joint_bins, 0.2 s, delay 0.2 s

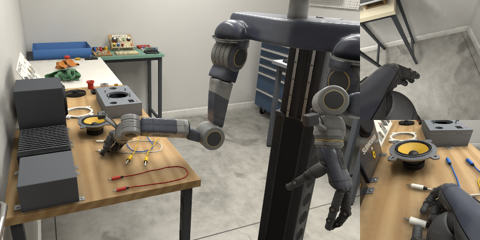R joints 5 19 22 81 -53 -82 120, 439 -514 4, 41 -40 -82, -70 -71 0, 12, tips 17 28 107, 18 65 107, 6 43 74, -10 40 66, -21 39 59. L joints 75 86 -90 132 -119 97 -34, 377 279 162, 29 -34 -90, -13 -94 31, 96, tips 15 12 123, 21 -106 124, 4 -106 125, -13 -107 122, -28 -104 102. Torso joints 627. Base. Camera 1023 516 613, -65 -66 -38, -72 69 3

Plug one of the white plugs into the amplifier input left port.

129 129 128 127 128 128 126 34 128 128 128 128 128 128 128 128 128 128 128 128 128 128 128 127 128 128 128 128 128 128 255 128 128 128 128 128 128 128 128 128 128 128 128 128 128 128 128 128 128 128
